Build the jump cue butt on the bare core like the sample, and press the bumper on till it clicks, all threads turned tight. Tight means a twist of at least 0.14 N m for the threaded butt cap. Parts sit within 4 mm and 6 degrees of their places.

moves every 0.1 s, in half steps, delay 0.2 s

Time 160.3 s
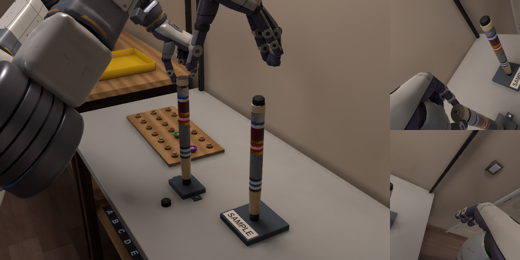C526 R509549411500600500598500519096t515488623i521606624m504606625r487607622l472604602e455543341 L488591508500600501402500518012t516473624i516436626m507455563r490457556l478458550e398552563

L503502503499604502500
L502502501499604502500
L502502501499606502500
L502502501499606502500
L502502500499608502500e582508448
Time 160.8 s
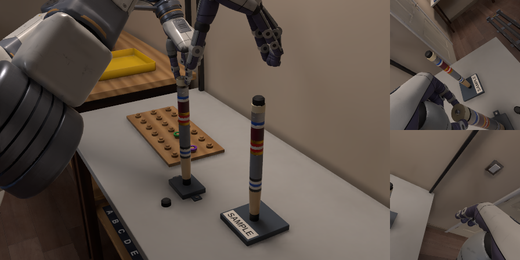C526 R509549411500600500598500519096t515488623i521606624m504606625r487607622l472604602e455543341 L488591508501600501456500590012t517473624i516436626m507455563r490457556l478458550e410564562

L502502500500606502500e580494438
L502502500500608502500e580486428
L502502500501602504500e573484425
L502502501501568504500
hold
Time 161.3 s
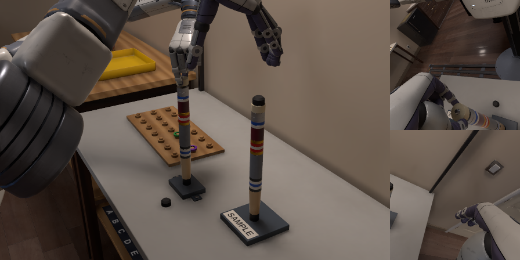C526 R509549411500600500598500519096t515488623i521606624m504606625r487607622l472604602e455543341 L488591508502600500548500588012t517472624i516435626m507455563r490457556l478458550e430563547

L502500501500506502500t498484496i503519494
hold
hold
L500502502500488502500t499492498i501511497
L501504504500470502500t500499500i499501500e480496519
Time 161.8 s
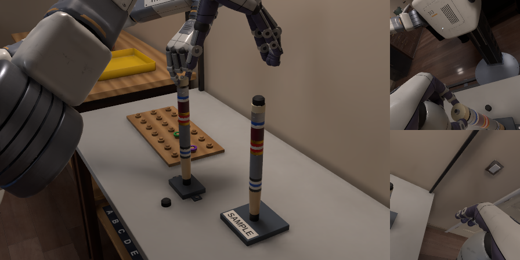C526 R509549411500600500598500519096t515488623i521606624m504606625r487607622l472604602e455543341 L488591508501600499566500575012t516472624i516435626m507455563r490457556l478458550e433563544

L501504504500436502500t501502500i499498500
L500502502500406502500t502504500i500496500
L500502502500388500500t501507500i500493499m500501502r500501502l500501501e418496569
L500500502500384500500t500507500i500494499m500501506r500503503l500501503
L498498500498384500500t499503500m499501509r500502506l501502506e410490554
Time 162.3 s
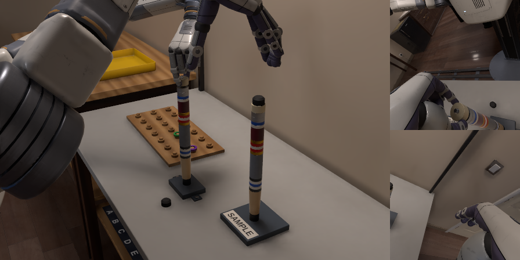C526 R510550411500600500598500519096t515488623i521606624m504606625r487607622l472604602e455543341 L488591508500600501521499598017t517475624i516430626m507455563r490457556l478458550e420563555

L498498499496384501500i499500500m499500508r500501504l501500504
L500500498496390501500t499499500m499500505l501500502e428476527
L500500500498394499500m500500503r500500502l500500502e441458510
L500500500500400498500i500501500
L500498498498400500500r500500502
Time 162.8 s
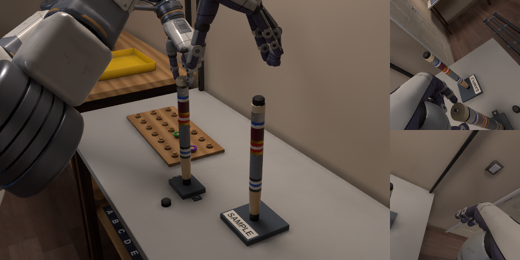C526 R510549412500600500598500519096t515488623i521606624m504606625r487607622l472604602e455543341 L488591509500600501428499570023t516479624i515426626m506457572r490459562l478460556e400557564

L500500498498400500500r500500502l500500502e494444477
L502500500500398500500r500500502
L502500500500396500500r500500502
L500500500500392500500l501500501e540432435
L500500500500390500500
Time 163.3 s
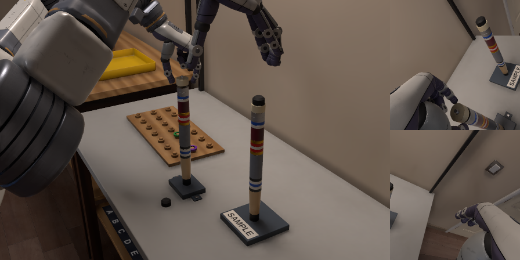C526 R509549412500600500598500519096t515488623i521606624m504606625r487607622l472604602e455543341 L488591509500600500401500487022t515479624i515427626m506457574r490459565l478460559e400543558

L502498500500386500500l501501501e561438412
L502500500500386502500
L500500500500386502500
L500502498500388502500e566484415
L500502498500386502500e561486412
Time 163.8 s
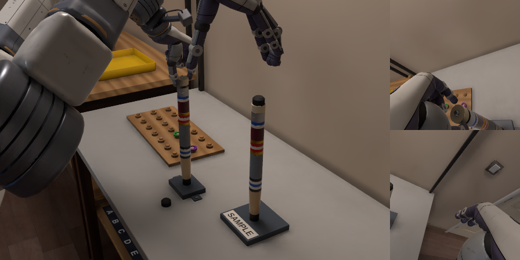C526 R509549411500600500598500519096t515488623i521606624m504606625r487607622l472604602e455543341 L488591509501600500457500410022t515479624i515427626m506457574r490460566l479461560e415530537

L500500498500386502500
L500500498498388500500e554516442
L500502498498398500500
L502500500500428500500
L500500500500456502500e518508481
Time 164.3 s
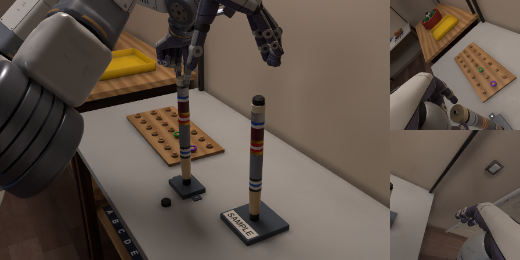C526 R510550411500600500598500519096t515488623i521606624m504606625r487607622l472604602e455543341 L488591508501600500554499416022t515479624i515427626m506457574r490460566l479461560e429531520

L500500500500480500500
hold
hold
hold
hold
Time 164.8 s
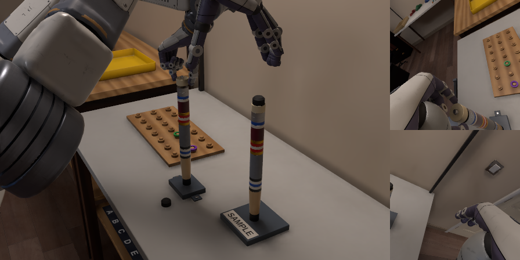C526 R509549411500600500598500519096t515488623i521606624m504606625r487607622l472604602e455543341 L488591508501600500576500435022t515479624i515427626m506457574r490460566l479461560e431532518

hold
L498500500500504500500t500491500i500510500
L498500500500510500500t500488500i501513500
L498500500500518500500t500489500i501513500
L500500500500530502500t500499500i500503499
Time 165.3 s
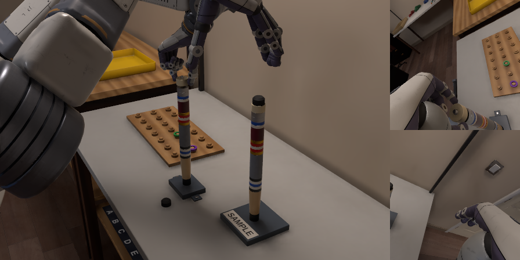C526 R510549411500600500598500519096t515488623i521606624m504606625r487607622l472604602e455543341 L488591508501600500574500433013t515473625i515433626m506457574r490460566l479461560e431532518

L500500500500558500500t500494498i501509497m500500499r500500499l500500499
L500502500500588500500t500486496i502515495m500500497r500500497l500500497e460476530
L498500500500604500500t501483494i503519494l501500497
L498500500500604500500m500500497r500500497
L500500502500604500500t500481494i503519494m500500497r500500497l501499497e441494563
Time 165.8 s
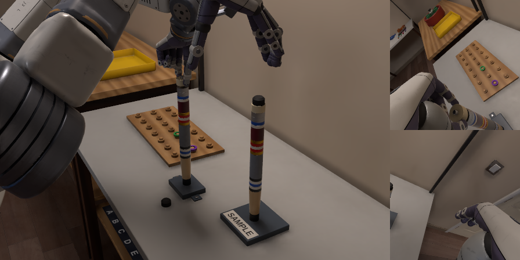C526 R510549411500600500598500519096t515488623i521606624m504606625r487607622l472604602e455543341 L488591508500600500523500403012t516473625i515435626m506457571r490460563l479461557e423528524

L500498502500606500500m500500497
L498500500500606500500t500482495m500500497r500500497e445534591
L499500502500604500500m500500497r500499497l500500498
L499500502500604498500
L499500502500604498500m500500497r500499497l500500498
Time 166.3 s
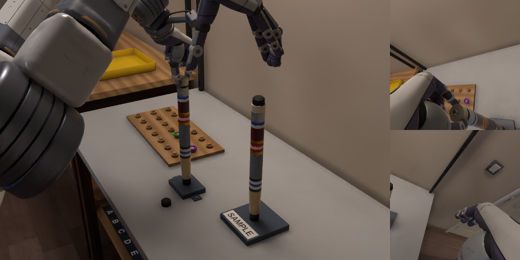C526 R510549411500600500598500519096t515488623i521606624m504606625r487607622l472604602e455543341 L488591508499600500434500425012t516473624i515435626m506457567r490459560l479460554e409532545

L499500502498606500500
L499500502498606500500e456566560
L499500504498602500500t499482495m500499498r500499499l500499499
L501500504500602500500
L501500504498600500500e515578529
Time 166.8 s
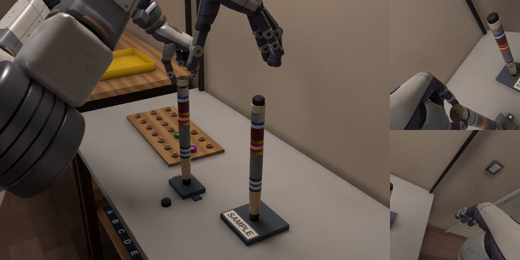C526 R510550411500600500598500519096t515488623i521606624m504606625r487607622l472604602e455543341 L488591508500600501400500509012t517472624i515435626m507456564r490459557l479460552e398549562

L501500504498598500500
L501500506499602502500
L501500504499604502500
L501500504499604502500
L503500503499604502500
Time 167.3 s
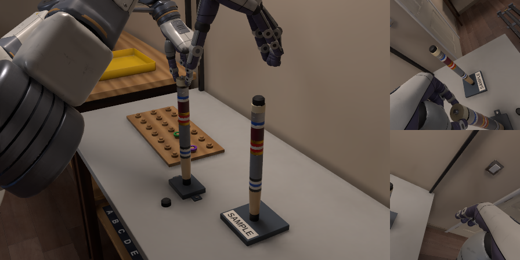C526 R509549411500600500598500519096t515488623i521606624m504606625r487607622l472604602e455543341 L487591508501600501447499585012t517472624i515435626m507456563r490458556l478459551e406563564

L503500503499608502500e584504447
L503500503499606502500
L502500501500606502500e579492432
L502500501500604502500t497484495m500499500r499499499l500499499e575486427
L502500501501572504500
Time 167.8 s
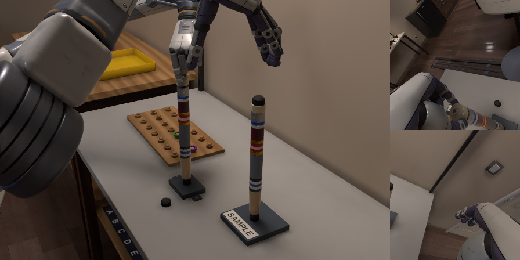C526 R509549411500600500598500519096t515488623i521606624m504606625r487607622l472604602e455543341 L488591508502600500538499592012t517471624i515434626m507456563r490458556l478459551e426564551

hold
hold
L502500501500500502500
hold
L502500500500500500500
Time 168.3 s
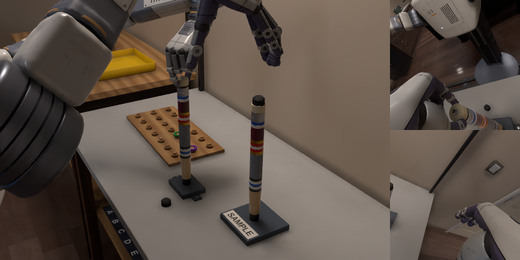C526 R509549412500600500598500519096t515488623i521606624m504606625r487607622l472604602e455543341 L487591509501600500565500576012t515471624i515434626m507455563r489457556l478458551e432563544

hold
hold
hold
L504500499500488502500t500488497i502515496
L504500499500470502500t500497499i501504499
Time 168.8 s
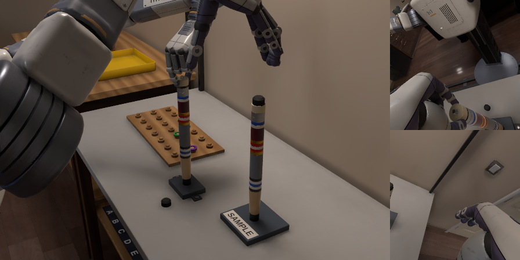C526 R509549411500600500598500519096t515488623i521606624m504606625r487607622l472604602e455543341 L487591508501600500566499575012t515471624i515434626m507455563r489457556l478458551e432563545

L502500501499436502500t500501500i500499500
L502500501498406500500t500503500i500497500e436498560
L502500501498390500500t500505500i499494500
L499498502498386500500t501507500i500494499m500501505r500501502l500501501
L498498500498384500500t500505500m500501506r500502506l501502505e410490554
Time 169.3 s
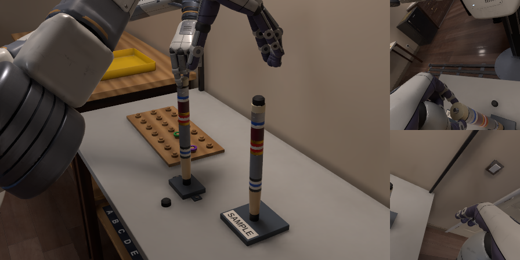C526 R510550411500600500598500519096t515488623i521606624m504606625r487607622l472604602e455543341 L488591509501600501511499599017t514474624i515430626m507455563r489457556l478458551e420563556

L500500500498386500500i500499499m500500506r500502505l501503505
L500500498498388500500i500501500m500500506r501503505l501501506
L500500498496392501500m500501505r501502503e440466514
L500500500498398499500m500501504r500501503l500500503
L500500500500402498500r500500502e475450489
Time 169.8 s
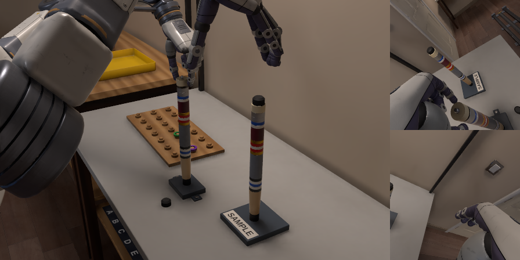C526 R510550411500600500598500519096t515488623i521606624m504606625r487607622l472604602e455543341 L488591509500600501422499563023t515479624i515427625m507456572r490461562l479461557e401558565

L500500498500400500500
L500500498498398500500r500499501l501500501
L500500500500396500500r500499501e526436453
L502500501500392500500r500499501
L502498500500388500500r500499501e554432424
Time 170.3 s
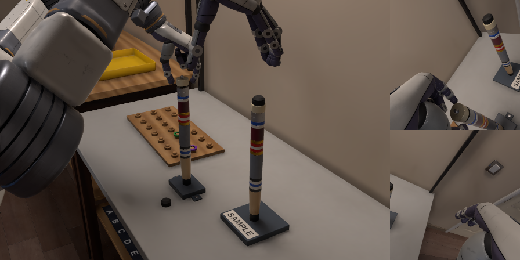C526 R510550411500600500598500519096t515488623i521606624m504606625r487607622l472604602e455543341 L487591509500600500402500478023t515479624i515427625m507456574r490460565l479461559e400545558

L502500500500388500500
L500500498500384502500m500500501e569450410
L500502498500386502500
L500500498500386502500e563474409
L500502498499388502500
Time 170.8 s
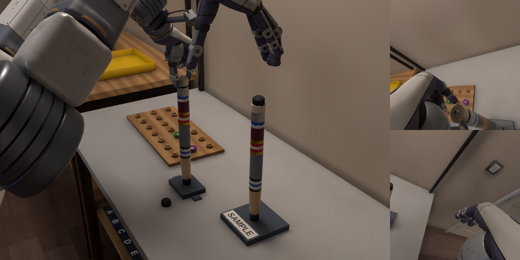C526 R510549411500600500598500519096t515488623i521606624m504606625r487607622l472604602e455543341 L488591509501600500467500405023t515479624i515427625m507457574r490460566l479461560e415531538

L500500498500386500500e557502427
L502502500500388502500
L502500500500400502500e545520456
L500500500498426500500e527510467
L500500500500456500500
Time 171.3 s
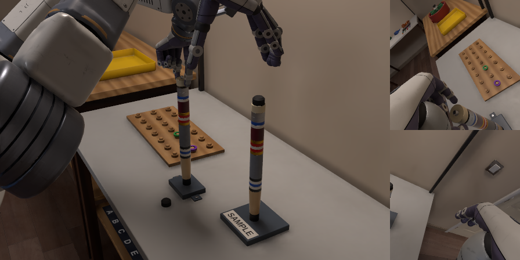C526 R510549411500600500598500519096t515488623i521606624m504606625r487607622l472604602e455543341 L488591509500600500561500421023t515479624i515427625m507457574r490460566l479461560e429532521

hold
L500500500500496500500e501496494
L500500500
hold
Lt500497500i500503500
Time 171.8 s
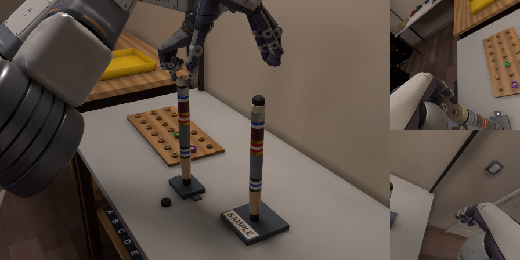C526 R510549411500600500598500519096t515488623i521606624m504606625r487607622l472604602e455543341 L488591509500600500576500435023t515479624i515427625m507457574r490460566l479461560e431532518

L500500500500504500500t500488500i500512500
L500500500500508500500
L500500500500516500500t500489500i501513500
L500502500500524500500t501497498i501505498m500500499
L500502500500552500500t501490497i502511496m500500497r500500497l500500498
L500502500500584500500t501483494i503517493
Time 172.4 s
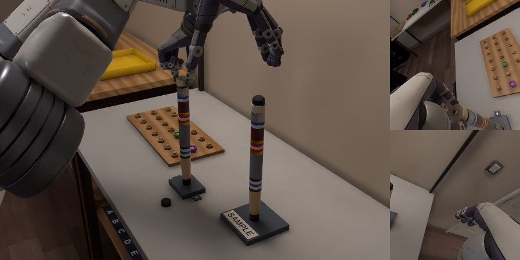C526 R510549411500600500598500519096t515488623i521606624m504606625r487607622l472604602e455543341 L488591508500600500570500429013t515473625i515433627m507457574r490460566l479461560e430531518

L500500500500600500500m500500497l501500497e450476541
L499500502500604500500t501482495i503518495m500500497r500500497l501500497
L499500502500604500500i503517495m500500497e442490561
L500500502500606500500m500500497r500500497l500500498
L500500500500606500500m500500497r500500497l500500498e445530589
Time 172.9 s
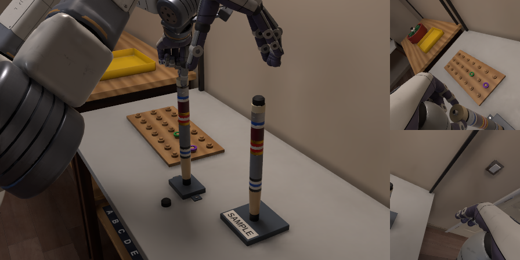C526 R510550411500600500598500519096t515488623i521606624m504606625r487607622l472604602e455543341 L488591508500600500499500400013t515473624i515435625m507456570r490460562l479461556e418527530

L499500502500606500500
L499500502500604500500m500500497r499499497l500499498
L499500502500604500500
L499500502498606500500m500500497l500499498
L499502502498606500500e455566564
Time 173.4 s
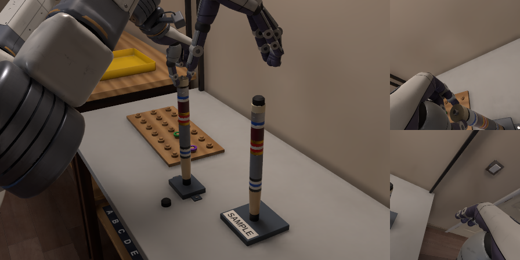C526 R510550411500600500598500519096t515488623i521606624m504606625r487607622l472604602e455543341 L488591508500600501418500443013t515473624i516435625m507456566r490459558l479460553e404538552

L501500504498602500500m500499498r500499499l500499499
L501500504498600500500
L501500504498600500500e509578531
L501500504498600500500r500498499
L501502504498602500500
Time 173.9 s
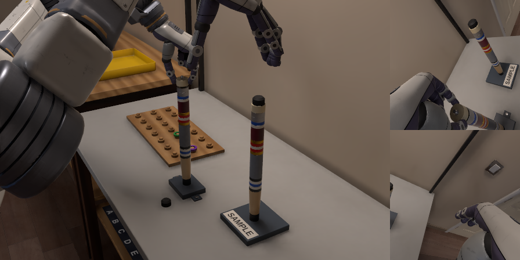C526 R510549411500600500598500519096t515488623i521606624m504606625r487607622l472604602e455543341 L488591508500600501405499532013t516473624i516434625m507455563r490458556l478459551e399555564

L501502504498604500500
L501502504499606502500
L503502503499608502500
L502502501499608502500e585508451
L502500501499608504500
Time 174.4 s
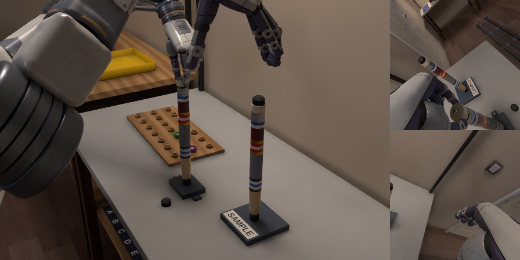C526 R509549411500600500598500519096t515488623i521606624m504606625r487607622l472604602e455543341 L488591508501600501468499595012t516472624i516434626m507455563r490457556l478459551e413565561

L502500501501606504500e580494432
L502502501501606504500e577486424
L502500501500580502500t499485495i502519494
L500500502499538502500
L500500502
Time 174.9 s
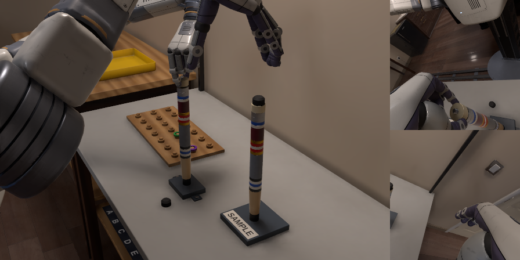C526 R509550411500600500598500519096t515488623i521606624m504606625r487607622l472604602e455543341 L488591508501600500558499582012t516471624i516433626m507455563r490457556l478459551e431563546

L502500501500502502500
hold
hold
L502500500500500500500
hold
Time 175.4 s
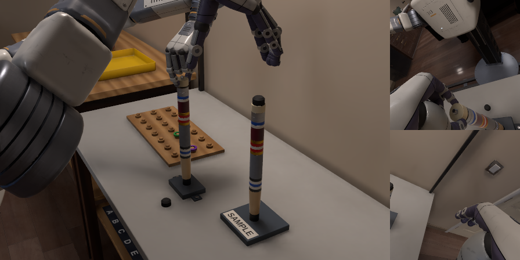C526 R509549411500600500598500519096t515488623i521606624m504606625r487607622l472604602e455543341 L488592508501600500566500575012t515471624i515433625m507455563r490457556l478459551e432563544

hold
hold
L502500501501486504500t500488497i503515496
L502500501501468504500t500495499i501506499
L502500501500436502500t500501500i500499500
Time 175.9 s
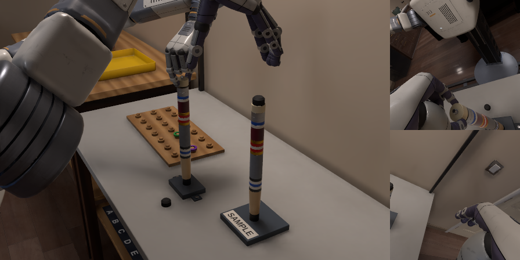C526 R509549411500600500598500519096t515488623i521606624m504606625r487607622l472604602e455543341 L488592508501600500564499577012t515471624i515433626m507455563r490457556l478459551e432563545

L502500501500406500500t501503500i499497500e432500561
L500500502498388500500t500505500i499495500
L499500502496384501500t501506500i500495499m500501505r500501502l500501503e408494565
L498500500496384501500t500505500m500501506r500502506
L500500498498386500500i500499500m500500506r500502504l501503504
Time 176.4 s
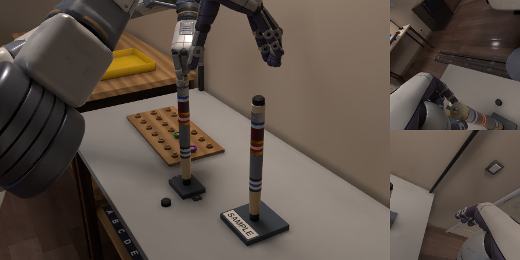C526 R510549412500600500598500519096t515488623i521606624m504606625r487607622l472604602e455543341 L488592509501600501490499600019t515476624i515428626m507456564r490457556l478459552e415563559

L500500498498390500500m499500506r500502506l501501504e430478527
L500498500498394500500m499500505r500501505l500500503e439460512
L500498500498398499500m500500504l500499503
L500500498498400499500m500500502l500500502
L500502498498398500500i500501500r500500501e493446479
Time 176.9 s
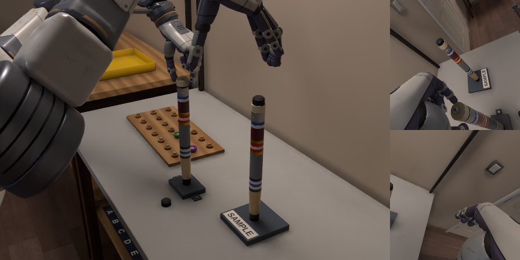C526 R510550411500600500598500519096t515488623i521606624m504606625r487607622l472604602e455543341 L488592509500600501413500549023t515479624i515426626m506456573r490460565l478460557e399556565

L500500500500398500500m500500501r500500501
L502498500500398500500l501500501
L502500500500392500500e544434440
L502500500500388500500
L502500500500386500500e562440415
